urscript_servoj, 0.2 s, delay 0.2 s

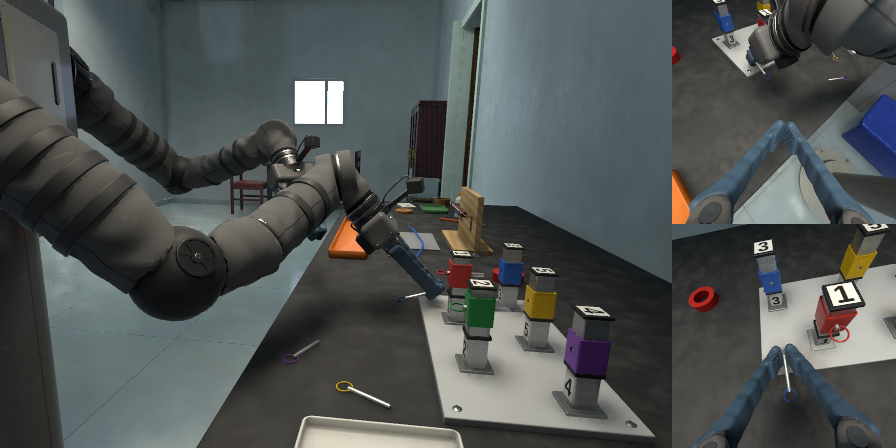R joints 43 6 -47 82 31 -109 -83, 694 -90 858, 64 -25 -73, -36 -93 0, 4. L joints 38 41 -40 112 -128 80 -45, 526 81 923, 24 -67 -70, -94 -34 0, 0. Camera 359 -707 1103, 25 95 -20, 97 -25 2
servoj([0.7474, 0.1040, -0.8149, 1.4397, 0.5372, -1.9050, -1.4443]) # right
rq_move(246) # right
servoj([0.6556, 0.7190, -0.7051, 1.9577, -2.2408, 1.4024, -0.7915]) # left
rq_move(255) # left

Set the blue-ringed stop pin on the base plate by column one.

servoj([0.7403, 0.1054, -0.8246, 1.4361, 0.5197, -1.8944, -1.4323]) # right
rq_move(255) # right
servoj([0.6572, 0.7181, -0.7057, 1.9567, -2.2418, 1.4048, -0.7910]) # left
